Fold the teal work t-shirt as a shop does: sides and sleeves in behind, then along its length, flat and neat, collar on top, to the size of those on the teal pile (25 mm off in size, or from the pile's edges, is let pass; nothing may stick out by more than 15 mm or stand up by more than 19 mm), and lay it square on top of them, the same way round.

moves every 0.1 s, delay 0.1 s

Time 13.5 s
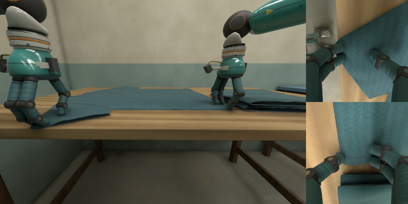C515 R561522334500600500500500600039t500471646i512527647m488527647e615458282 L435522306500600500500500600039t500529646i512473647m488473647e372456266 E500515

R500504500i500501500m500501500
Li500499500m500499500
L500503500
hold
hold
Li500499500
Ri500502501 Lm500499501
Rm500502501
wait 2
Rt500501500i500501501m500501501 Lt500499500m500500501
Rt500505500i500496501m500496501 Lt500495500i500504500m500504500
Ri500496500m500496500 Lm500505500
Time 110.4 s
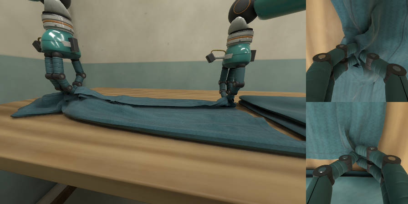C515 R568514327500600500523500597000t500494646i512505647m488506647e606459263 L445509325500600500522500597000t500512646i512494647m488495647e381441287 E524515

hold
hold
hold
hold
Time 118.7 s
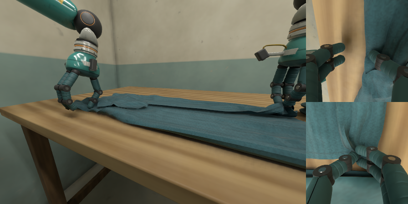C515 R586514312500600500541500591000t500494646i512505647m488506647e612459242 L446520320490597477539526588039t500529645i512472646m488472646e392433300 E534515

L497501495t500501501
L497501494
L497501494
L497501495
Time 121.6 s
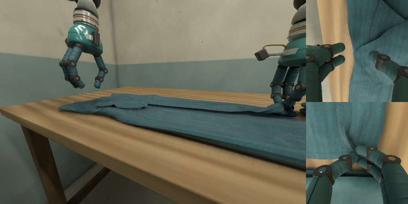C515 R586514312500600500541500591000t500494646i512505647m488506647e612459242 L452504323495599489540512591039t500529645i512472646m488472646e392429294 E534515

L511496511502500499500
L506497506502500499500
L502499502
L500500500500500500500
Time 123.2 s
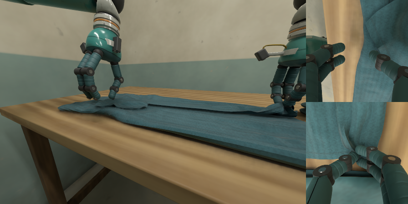C515 R586514312500600500541500591000t500494646i512505647m488506647e612459242 L468511310491598480539522589039t500529645i512472646m488472646e398446314 E534515

L505514492498500501500
L503514494498500501500
L502513497
L501510499
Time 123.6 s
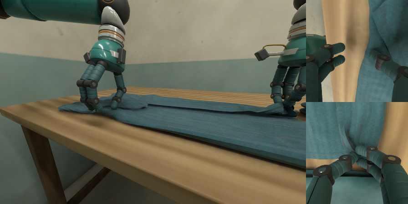C515 R586514312500600500541500591000t500494646i512505647m488506647e612459242 L470517307489597477539526589039t500529645i512472646m488472646e401453319 E534515

hold
L500502500
hold
L500500500
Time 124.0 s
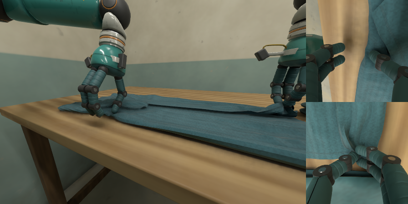C515 R586514312500600500541500591000t500494646i512505647m488506647e612459242 L470519307489597477539525589039t500529645i512472646m488472646e402455319 E534515

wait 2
L500501500
hold
L500502499
hold
L499502499
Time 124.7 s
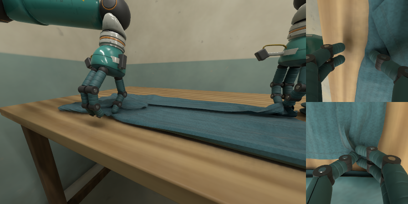C515 R586514312500600500541500591000t500494646i512505647m488506647e612459242 L470519307490597477539525589039t500529645i512472646m488472646e402455319 E534515

hold
L500502500
Lt500500501
hold
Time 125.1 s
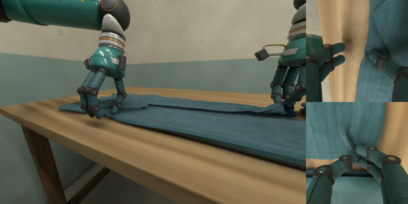C515 R586514312500600500541500591000t500494646i512505647m488506647e612459242 L470520307489597477539525589039t500529645i512472646m488472646e402455319 E534515

Lt500501501
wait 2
L500501499499501500500
L499501498
L499501497
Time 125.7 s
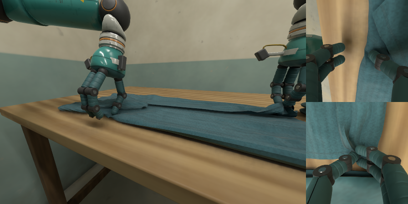C515 R586514312500600500541500591000t500494646i512505647m488506647e612459242 L470520306489597477539526588039t500528646i512472646m488472646e402455319 E534515

L498501497499500500500t500502500
L498501496
L498501495
L498501495
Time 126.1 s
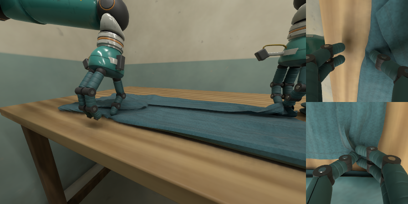C515 R586514312500600500541500591000t500494646i512505647m488506647e612459242 L469520305490597476539526588040t500530645i512472646m488472646e401454319 E534515

L498501496
L498501496t500500501
L498501496
L498500496
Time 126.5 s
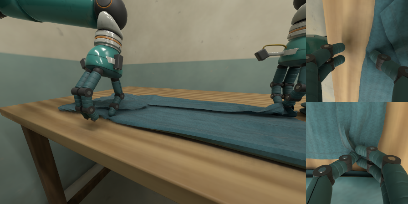C515 R586514312500600500541500591000t500494646i512505647m488506647e612459242 L468520304490597476539526588041t500530646i512472646m488472646e401453318 E534515

L498501496t500499500
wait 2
Lt500499500
hold
Lt500499500
L500499499500499500500t500499500
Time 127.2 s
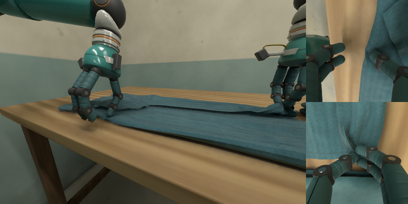C515 R586514312500600500541500591000t500494646i512505647m488506647e612459242 L468520303490597476539526588040t500529646i512472646m488472646e400452317 E534515

L500494499500498501500
L499491500501496501500
L500489502502494501500
L500489503502493501500
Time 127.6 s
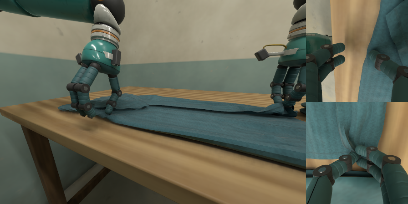C515 R586514312500600500541500591000t500494646i512505647m488506647e612459242 L468517303490597477535525590039t500529646i512472646m488472646e400451317 E534515

L499489504502493501500
L499489504503492501500
L499489505503490501500
L499489506503489501500
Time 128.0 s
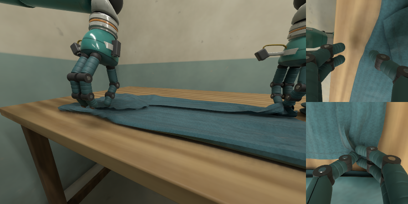C515 R586514312500600500541500591000t500494646i512505647m488506647e612459242 L468512304491598480524522595039t500529646i512472646m488472646e399448315 E534515

L498489507504488501500
L498490508504486501500
L498490509504485501500
L498491510504485501500
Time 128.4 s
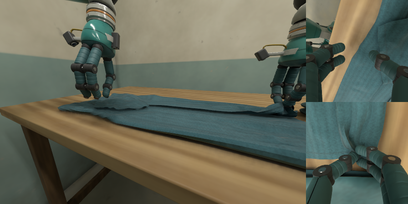C515 R586514312500600500541500591000t500494646i512505647m488506647e612459242 L467508308493598484504517599039t500529646i512472646m488472646e397443311 E534515

L498492511504484501500
L498493511504482501500
L498493511504481501500
L498494511504482500500
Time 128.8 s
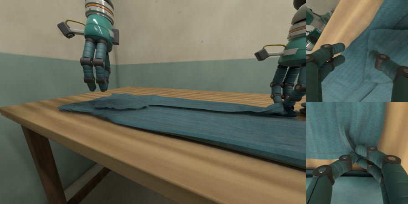C515 R586514312500600500541500591000t500494646i512505647m488506647e612459242 L466504312495599488478510597039t500529646i512472646m488472646e396439307 E534515

L498496511504482500500
L498497511504481500500
L498497511504481500500
L498498510503481500500
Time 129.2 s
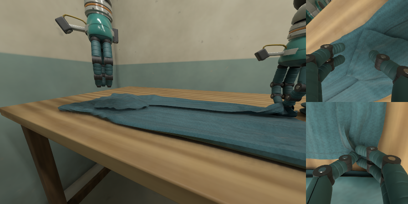C515 R586514312500600500541500591000t500494646i512505647m488506647e612459242 L465502317498600493452505587039t500529646i512472646m488472646e395435304 E534515

L498499509503482500500
L498500509502483500500e499499498
L499501509502483500500
L500502508502484500500
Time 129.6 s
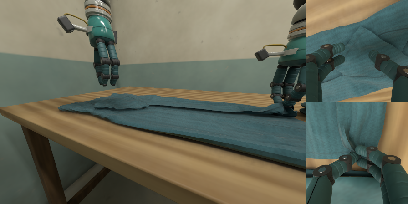C515 R586514312500600500541500591000t500494646i512505647m488506647e612459242 L465502321499600497430502571039t500529646i512472646m488472646e394433302 E534515

L500503507502485499500
L500503506501486499500
L499504505501487500500
L500504504501488500500
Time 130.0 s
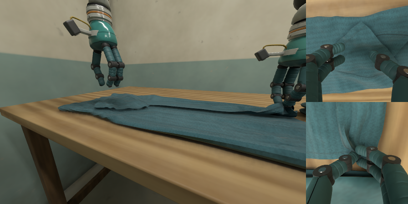C515 R586515312500600500541500591000t500494646i512505647m488506647e612459242 L465503324501600499417501556039t500529646i512472646m488472646e394432301 E534515

L500504503500489500500
L500504502500492500500
L500502501500496500500
hold
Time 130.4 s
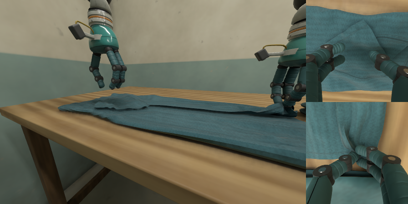C515 R586515312500600500541500591000t500494646i512505647m488506647e612459242 L464505326501600500409501541039t500529646i512472646m488472646e395432302 E534515

hold
L501504500
L501509500501500501500
L500512500
L499513500
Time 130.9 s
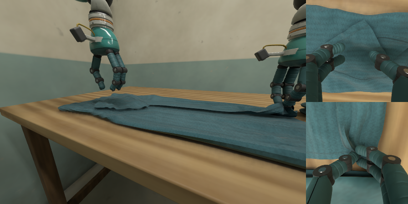C515 R586515312500600500541500591000t500494646i512505647m488506647e612459242 L465506326500600500409501541039t500529646i512472646m488472646e395433303 E534515

L499514500
L500515500
L500515501
L500514501
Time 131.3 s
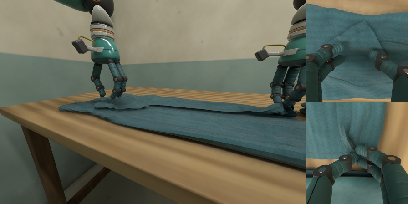C515 R586515312500600500541500591000t500494646i512505647m488506647e612459242 L465513326500600500409500540039t500529646i512472646m488472646e396435305 E534515

L500512500
L500510499
L500508500
L500506500
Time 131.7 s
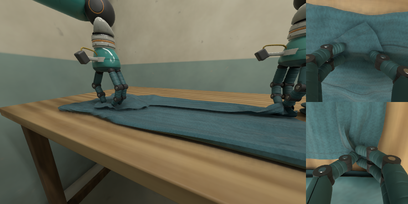C515 R586515312500600500541500591000t500494646i512505647m488506647e612459242 L465518326500600500409500540039t500529646i512472646m488472646e396437307 E534515

L500504500
hold
hold
hold
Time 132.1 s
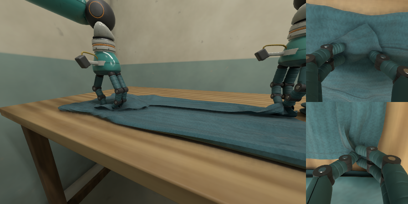C515 R586515312500600500541500591000t500494646i512505647m488506647e612459242 L465520326500600500409500540039t500528646i512473646m488472646e396438307 E534515

Lt500494499i500504500m500504500
hold
Lt500495500i500504500m500504500
Lt500496500i500504500m500504500
Lt500496500i500504500m500504500
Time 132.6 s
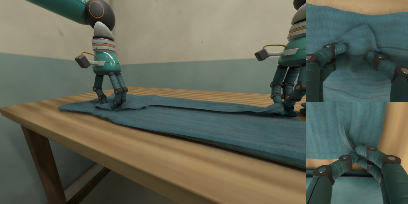C515 R586515312500600500541500591000t500494646i512505647m488506647e612459242 L465520326500600500409500540030t500523645i512476646m488476646e396438307 E534515

Lt500495500i500504500m500504500
Lt500496500i500504500m500504500
Lt500496500i500504500m500504500
Lt500495500i500504500m500504500
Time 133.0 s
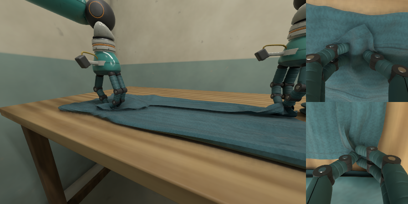C515 R586515312500600500541500591000t500494646i512505647m488506647e612459242 L465520326500600500409500540021t500518645i512481646m488480646e396438307 E534515

Li500504500m500504500
Lt500495500i500504500m500504500
Lt500495500i500504500m500504500
Lt500495500i500505500m500504500
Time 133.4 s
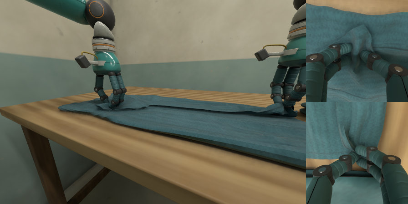C515 R586515312500600500541500591000t500494646i512505647m488506647e612459242 L465520326500600500409500540012t500514645i512485646m488484646e396438307 E534515

Lt500495500i500505500m500504500
Lt500495500i500505500m500504500
Lt500495500i500505500m500505500
Lt500495500i500505500m500505500
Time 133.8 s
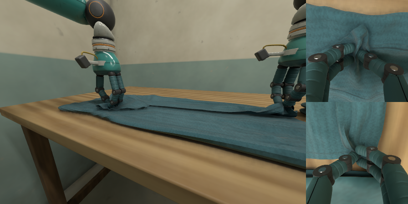C515 R586515312500600500541500591000t500494646i512505647m488506647e612459242 L465520326500600500409500540002t500508646i512490647m488489647e396438307 E534515

Lt500494500i500506500m500505500
Lt500498499i500507499m500506499
Li500509498m500507499
Li500505498m500508499
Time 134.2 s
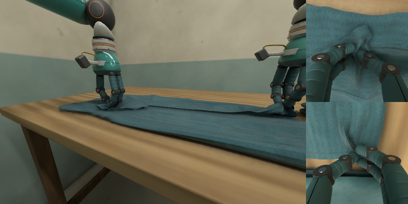C515 R586515312500600500541500591000t500494646i512505647m488506647e612459242 L465520326500600500409500540000t500508647i512491648m488491648e396438307 E534515

Li500503498m500508499
Lt500494498i500505498m500504498
Lt500489495i500510496m500507496
Lt500484493i500513495m500511494
Lt500483492i500514494m500513494
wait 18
L500498501
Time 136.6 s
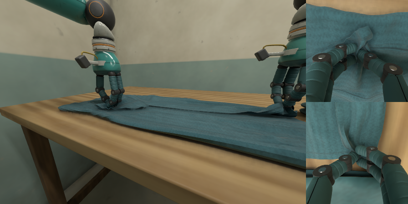C515 R586515312500600500541500591000t500494646i512505647m488506647e612459242 L465520326500600500409500540000t500509647i512493648m488493648e396438307 E534515

L500495501499500500500
L501493502t500483492
L501492502
L501491503
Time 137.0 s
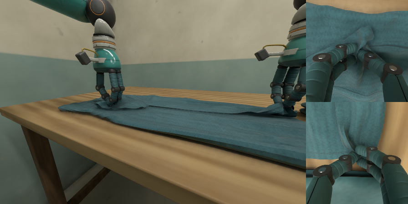C515 R586515312500600500541500591000t500494646i512505647m488506647e612459242 L465518327500600499409500541000t500509647i512493648m488493648e396438307 E534515

L501490503
L501491503
L501493502
hold
